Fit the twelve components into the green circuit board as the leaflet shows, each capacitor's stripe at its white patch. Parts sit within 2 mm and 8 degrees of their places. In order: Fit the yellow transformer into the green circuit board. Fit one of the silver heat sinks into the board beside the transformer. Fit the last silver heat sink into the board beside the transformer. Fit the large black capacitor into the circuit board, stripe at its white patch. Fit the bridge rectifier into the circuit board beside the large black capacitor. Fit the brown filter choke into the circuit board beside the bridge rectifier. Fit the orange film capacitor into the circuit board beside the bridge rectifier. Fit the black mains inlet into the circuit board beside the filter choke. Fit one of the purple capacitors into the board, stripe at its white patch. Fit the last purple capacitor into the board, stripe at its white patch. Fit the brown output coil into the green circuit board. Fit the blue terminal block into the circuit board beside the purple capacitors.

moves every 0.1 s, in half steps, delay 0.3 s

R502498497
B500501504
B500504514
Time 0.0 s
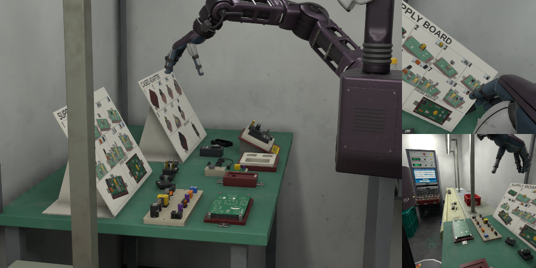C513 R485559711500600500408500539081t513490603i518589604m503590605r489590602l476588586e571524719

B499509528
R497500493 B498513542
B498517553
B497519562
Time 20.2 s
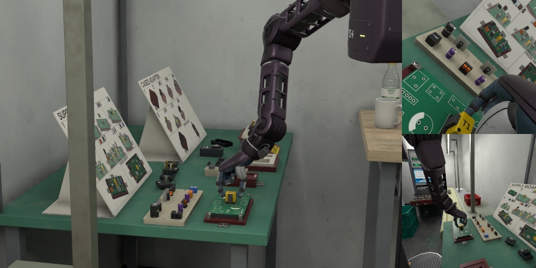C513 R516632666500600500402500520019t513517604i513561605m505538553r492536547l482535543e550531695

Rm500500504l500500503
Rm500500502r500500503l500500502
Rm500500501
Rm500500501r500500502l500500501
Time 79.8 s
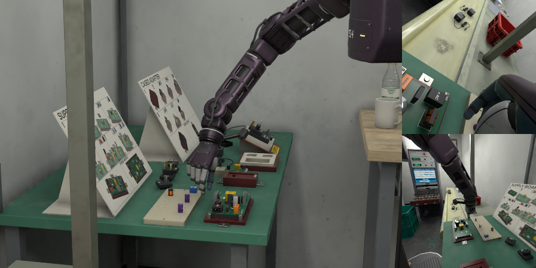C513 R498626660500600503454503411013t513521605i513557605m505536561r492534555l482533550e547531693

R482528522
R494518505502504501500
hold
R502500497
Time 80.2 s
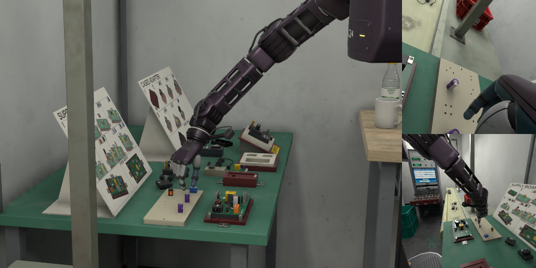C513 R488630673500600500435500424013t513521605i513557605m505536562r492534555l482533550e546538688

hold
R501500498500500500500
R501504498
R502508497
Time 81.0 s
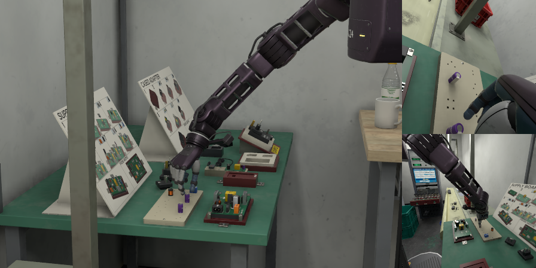C513 R488632673500600500434500425013t513521605i513557605m505536562r492534555l482533550e546540687

R502504497t500506500i501495500
Rt500505500i501495500
Rt500505500i501495500
Rt500502499i500498499
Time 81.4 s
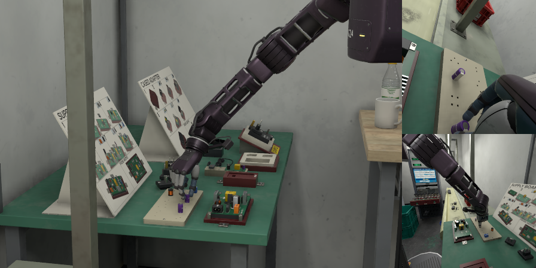C513 R488635673500600500434500425006t513526605i513554605m505536562r492534555l482533550e545543684

Rt500507498i500494498m500500499r500500499l500500499
Rt501511496i501490496m500500497r500500498l500500498
Rt501512495i502489496r500500497l501500498
R501494498t501513496i502488496m500500497l501500498
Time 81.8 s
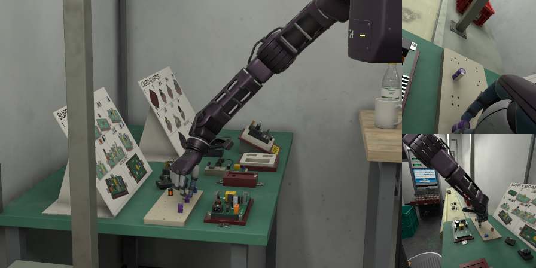C513 R488635673500600500434500425003t513529605i513551605m505536562r492534555l482533550e545543684

R501476498500502500500t501512496m500500497r500500498l501500498
R507462500500510500500r500500498l500500498
R523460499500534500500m500500497r500500498l500500498
R538464498499558502500
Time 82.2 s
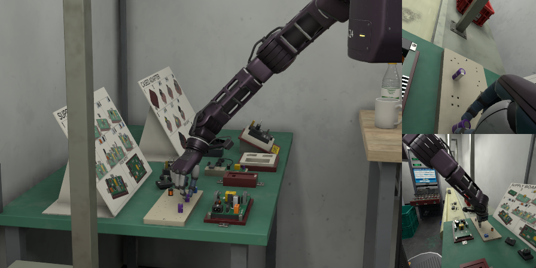C513 R488633673500600500434500425001t513530604i513551605m506537558r492534552l483533547e546541686

R554474497498576503500m500500498r499500498l500500498
R561484497498586503500m500500498r499500498
R561492497499592502500
R561496497500594503500
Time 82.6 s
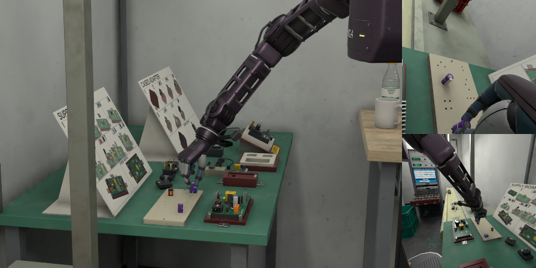C513 R494627673499600500412499453001t513530604i513551605m506537555r492533550l482533545e553530697

R562500500502592504500m500501499r500501499l500501499
R559502500502588504500
R554508500502582501500
R544514497502568501500
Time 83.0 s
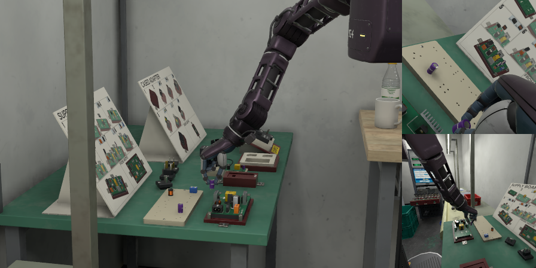C513 R506625673498600500400498509001t513530604i513551605m506537554r492533549l482533544e557527699

R528524498502546501500
R514526498502526501500
R504518498r500501499l500501500
hold
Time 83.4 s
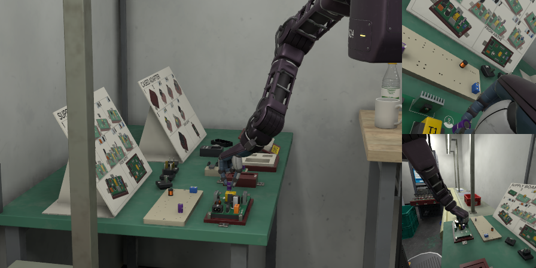C513 R516627673497600502419496558001t513530604i513551605m506538553r492534548l482534543e560533698

hold
hold
hold
hold
hold
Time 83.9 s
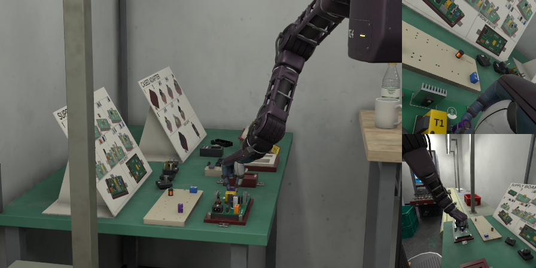C513 R517631673497600503423496564001t513530604i513551605m506538553r492535547l482535543e560537695

hold
R500502497500502500500
R500504497
R500506497498502499500
hold
R498504499e492500497
R498506499
hold
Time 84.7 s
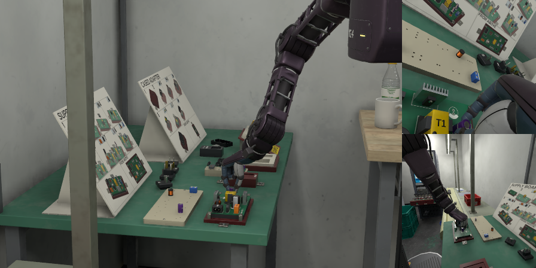C513 R517632673497600502424497565001t513530604i513551605m506538553r492535547l482535543e560538695

hold
hold
R501502498
Rt501509497i501491497r500501500
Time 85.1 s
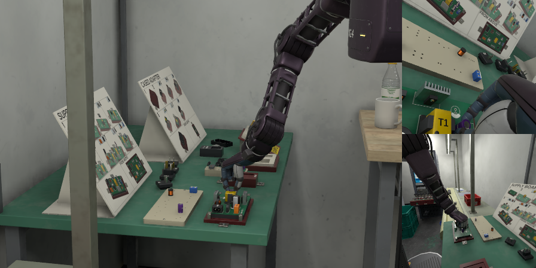C513 R517632673497600502424497565001t513530604i513550605m506538553r492535547l482535543e559538694

Rt500503499i500497499
Rt500499500i500501500r500499500
Rt500497500i500503500r500499500
R498500499t500497500i500503500
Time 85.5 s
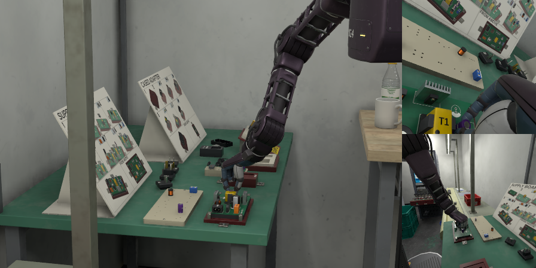C513 R517633673497600502424497565001t513530604i513551605m506538553r492535547l482535543e559538694

hold
Rt500497500i500501500m500499502r500500502l500500501
Rm500498504r500499503
Rm500498504r500499506l501498504
Rm500500505l500499503
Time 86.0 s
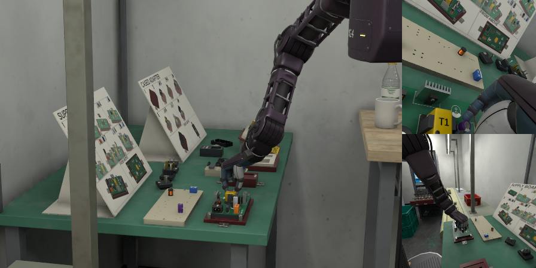C513 R517633673497600502424497565007t512526604i513554605m506538553r492535547l482535543e559538694

Rm500500504
Rm500501504r500500502l500500501
Rl500500501
Rr500500502l501499503
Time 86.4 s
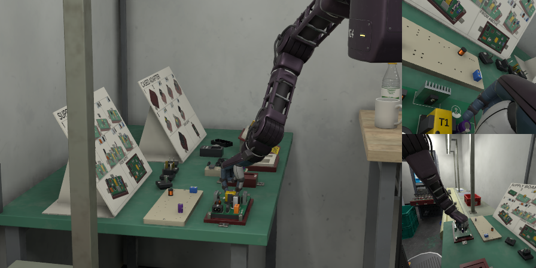C513 R517633673497600502424497565008t512525604i513555605m506536558r492533553l482533547e559538694

R500488497m499500501
R498472496502498501500l500500501
R488460489505484503500l500500501
R471462479507462507500
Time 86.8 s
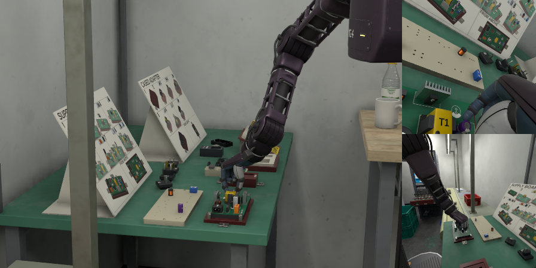C513 R517633673497600502424497565008t512525604i513555605m506537561r492533555l482533549e559538694

R452472468506440512500t500497500i499502500
R439482461506426512500
R434490458503418510500
R433496457500416503500i500501500
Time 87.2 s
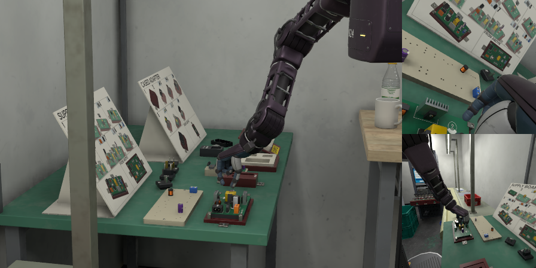C513 R511625670492600504411491545009t512524604i513555605m505536562r492533556l482533550e559534697

R430498457500416497500e463488493
R428502456501416491500e446490483
R431508458503420485500e431492470
R437512460504428483500e414492456
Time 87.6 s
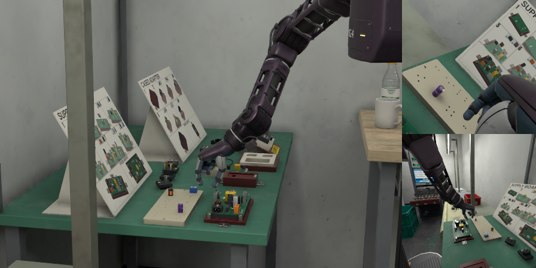C513 R497624661488599499401487489012t512522604i513556605m505536562r492533556l482533550e554532696

R450518470507446487500
R470528483506468492500
R489528492503486495500
R500514497501496498500
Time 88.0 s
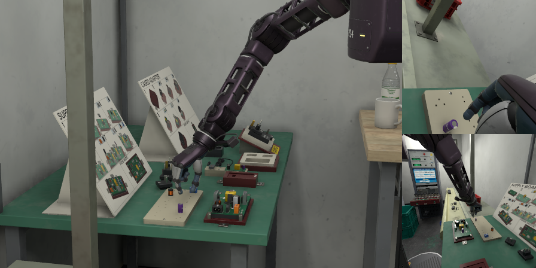C513 R486626654497600498416496445012t512522604i513556605m505536562r492533556l482533550e543531691

hold
hold
R502500497
hold
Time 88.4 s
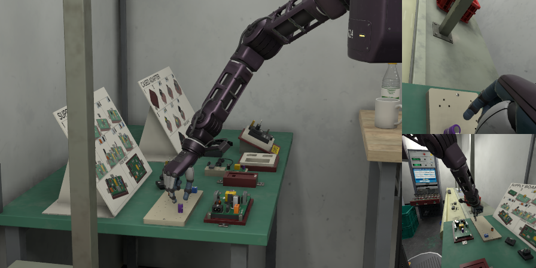C513 R483631653500600500422500437012t512522604i513556605m505536562r492533556l482533550e537534685

R502506497
R501510498
R501516498
R501518498t500505500i500495500
R501514498
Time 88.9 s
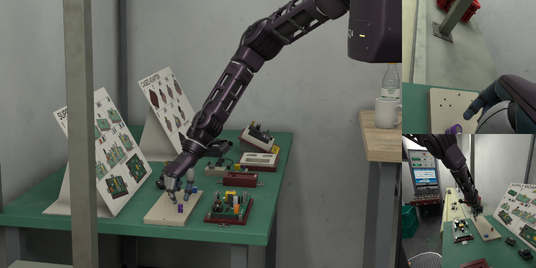C513 R484632652500600500422500437012t512522604i513556605m505536562r492533556l482533550e537535684

R501508498t500505500i500495500
Rt500504500i500495500
Rt500504500i500495500
Rt500501500i500497500
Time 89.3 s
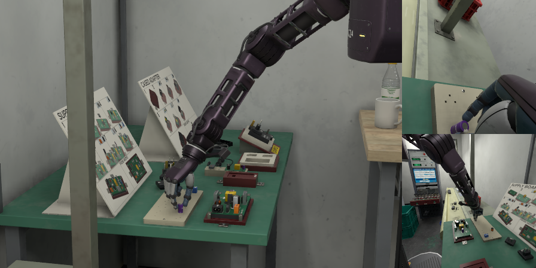C513 R484635653500600500422500437006t512526604i513553605m505536562r492533556l482533550e538538683

Rt501504498i501495498r500500499l500500499
Rt501509497i501491496m500500498r500500498l500500498
Rt502513496i502489496m500500497r500500497l501500498
Rl501501498
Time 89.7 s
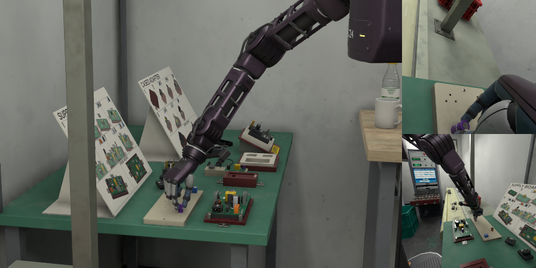C513 R484635653500600500422500437003t512527605i513550606m505536562r492533556l482533550e538538682

Rm500500497r500500498l501501498
Ri502489496r500500498
R502498497m500500497r500500498l500500498
hold
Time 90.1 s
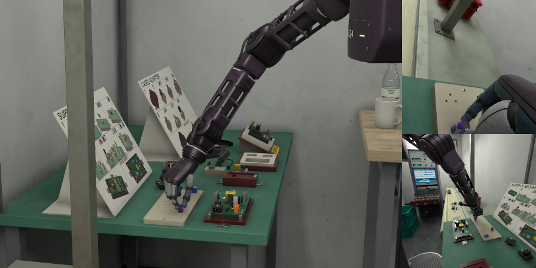C513 R484635653500600500422500437002t513529604i513549605m505537559r492533553l483533548e538539682

Rm501500497r500500498l500500498
hold
Rm500500498r500500498l500500498
hold
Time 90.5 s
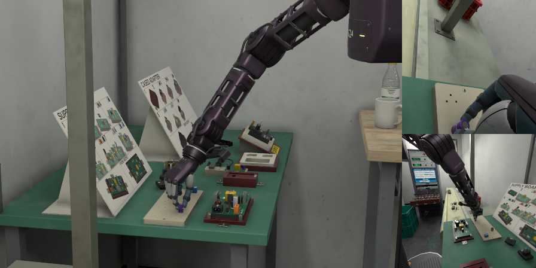C513 R484635652500600500422500437002t513529604i514549605m505537556r492533551l482533545e538538682

R501488498m500501498r500501498l500501499
R501472498
R505456503501510498500
R515444510502526494500
R529448521503550490500r499501499l500501499
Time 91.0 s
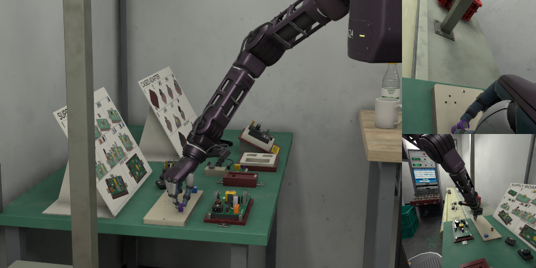C513 R484634652500600500422500437002t513529604i514549605m505537553r492534548l482534543e538538683

R543464533502570487500
R550482540501580488500
R551490542499584492500
R553494540498584496500
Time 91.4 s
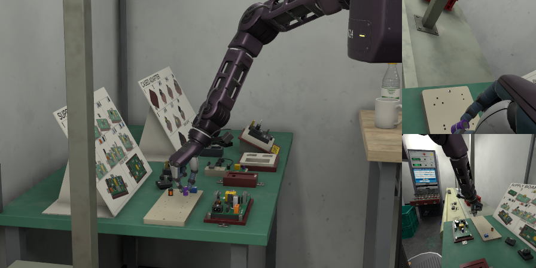C513 R488624656505600501409504459002t513529604i514549605m506538553r492535547l482535543e535525688

R554498538499586502500
R554502538501586508500
R554504538503586512500
R549512535507578515500e507528493
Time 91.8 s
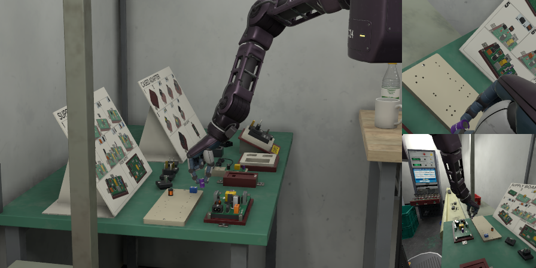C513 R499622665508600494403509525002t513529604i514549605m506538553r491535547l482535542e542521694

R542522530510570514500e496536482
R529532521511552513500
R516540509508528506500
R506534502504510501500
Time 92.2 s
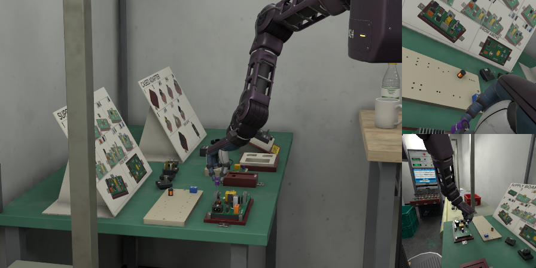C513 R509624673495600497431499573002t513529604i514549605m506538553r491535547l482535542e544527694

hold
R501502498500500500500
hold
hold
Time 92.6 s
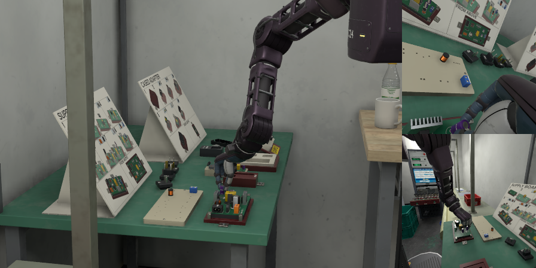C513 R511630675493600501441495581002t513529604i514549605m506538553r491535547l482535542e543533690

R498502499500506493500
R498504499502510487500
R497506498
R498504499501502496500
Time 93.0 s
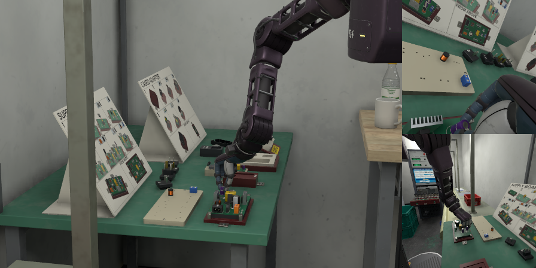C513 R511631675493600501442495581002t513529604i514549605m506538553r491535547l482535542e543533690

R501504498
R501504498
hold
hold
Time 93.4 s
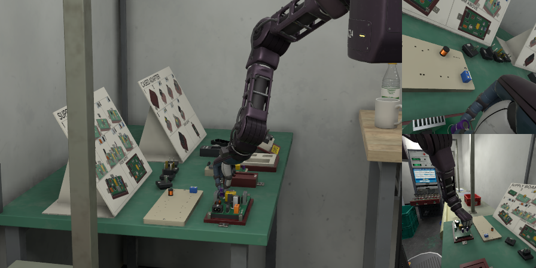C513 R511632675499600502445498583002t513529604i514549605m506538553r491535547l482535542e542533689

hold
R501502498
R501504498t502508497i501492497r500501500
Rt501503499i500497499
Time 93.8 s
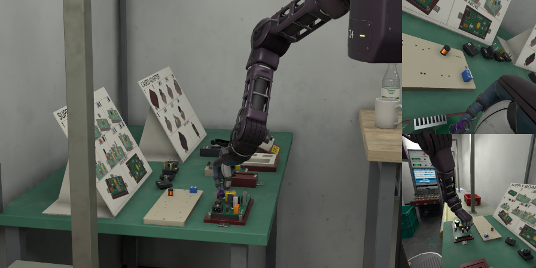C513 R511632675499600502445498583002t513529604i514549605m506538553r491535547l482535542e542534688

Rt500499500i500501500r500499500
R501498498t500497500i500503500r500499500
Rt500497500i500503500
hold
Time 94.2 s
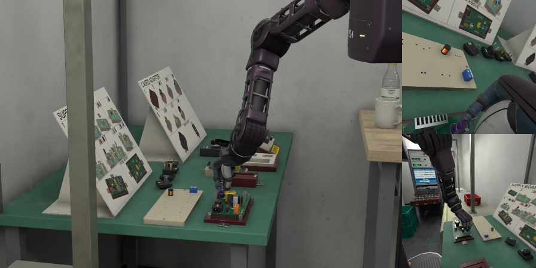C513 R511633675499600502445498583003t513528604i514550605m506538553r491536547l482535542e542534688

Ri500502500m500499502r500500502l500499502
Ri499502500m500500505r500499505l500499503
Ri499501500m500500505r500499504l501498505
Rm500500504l500499502
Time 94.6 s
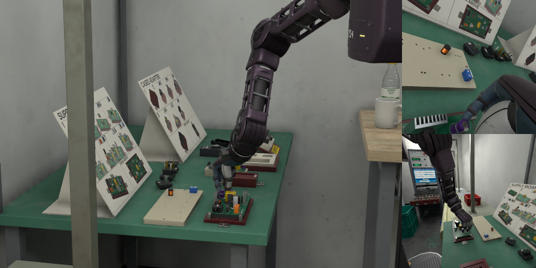C513 R511633675499600502445498583008t513525604i514553605m506538553r491535547l482535543e542534688

Rm499500503r500500502l500500501
Rl500500501
R498490499m500500502r500500502
R496474499498498499500m500500502r500500502
R474464509493492495500l500500501
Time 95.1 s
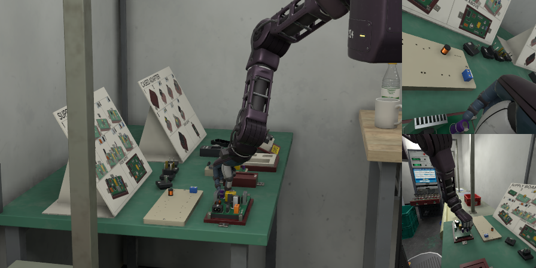C513 R511633675499600502445498583008t513525604i513554605m506537559r492534552l482534546e542534688

R440468521485482490500m500500502r500500502l500500501e493454520
R408478532484474488500t500497500i500503500l500500501e483460507
R385488541490468493500l500500501e470476491
R382498541500466500500t500497500
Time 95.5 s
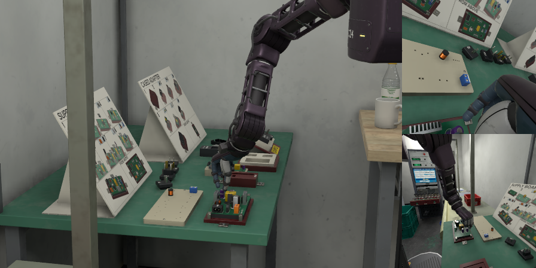C513 R509629676500600500443500582008t513525604i513554605m505537561r492534554l482533548e542531691

R393508536509468509500l501500501
R423518526511474513500l501499501
R456528513509486511500
R484528506505494506500
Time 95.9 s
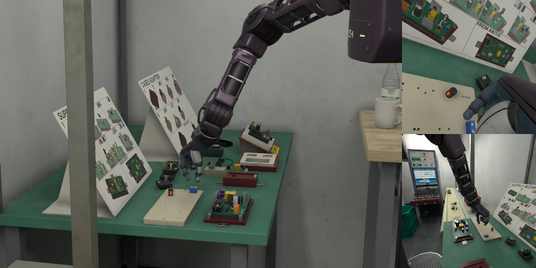C513 R488626683507600494427509568012t513522604i513557605m505537562r492534555l481533549e537526689

R498516499
hold
hold
hold
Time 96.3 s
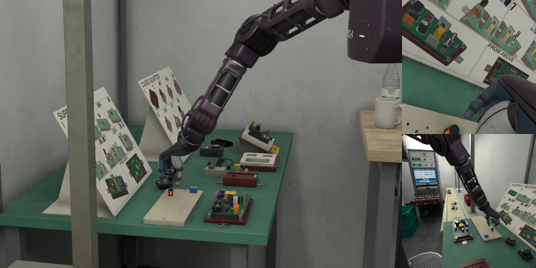C513 R476632687501600500419501559013t513522604i513557605m505537562r492533555l482533550e533533682

R501506498
R501512498
R501516498
R500516497t500504500i500495500
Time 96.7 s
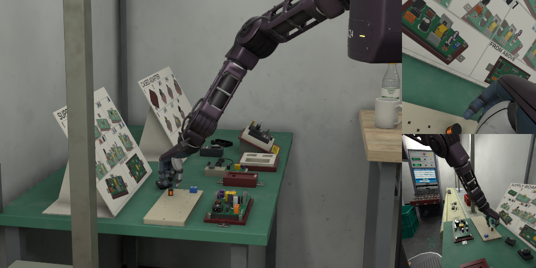C513 R476632687500600500419500559013t513522604i513557605m505537562r492533555l482532550e533533682

R501514498
R501510498t500504500i500494500
Rt500503500i501494500
Rt500503500i501494500
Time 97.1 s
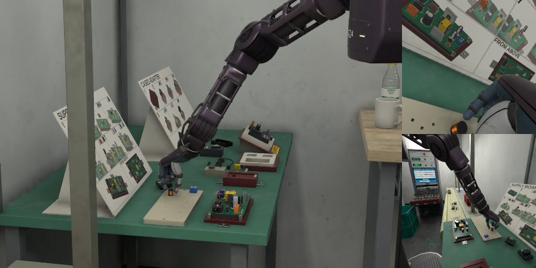C513 R476635687500600500419500559010t513523604i513555606m505537562r492533555l482532550e533536680

Rt500503500i501494500
Rt500502499i500496498
Rt500507498i501492497m500500498r500500499l500501499
Rt501511496i502488495m500500497r500500497l500500498
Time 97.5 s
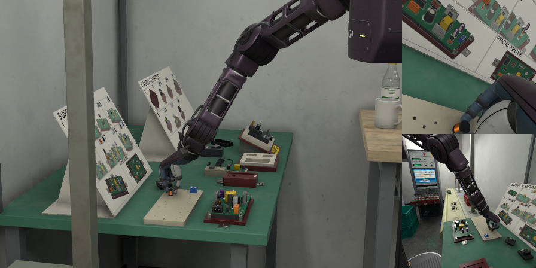C513 R476636687500600500419500559004t513526605i513549606m505537562r492533555l482532550e533537679

Rt501512497l501500498
R502488497i502488496m500500497l501500498
R502470497t501511497r500500498l501500498
R519452494m500500497r500500498l500500498
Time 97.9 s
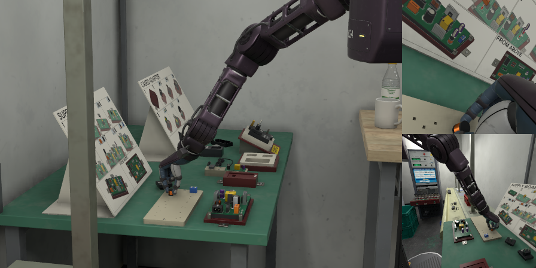C513 R476636687500600500419500559003t513527604i514548605m505537560r492533553l482533548e533537679

R549442486r500500498l500500498e526444556
R583446476501500498500e540444561
R616462465m500500498r500500498l500500498e554462556
R635482459e555480544
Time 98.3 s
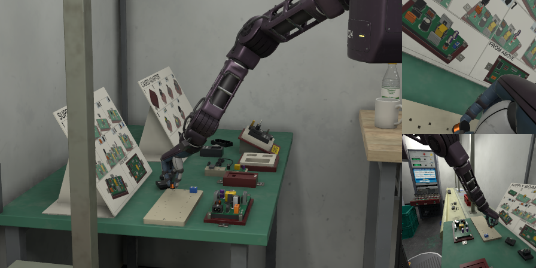C513 R478630686500600500419500559003t513527604i513548606m505537557r492533551l483533546e534532683

R643496458500500497500
R634510461501500496500m500500498r500501499l500501499
R619524465
R586534473500500497500
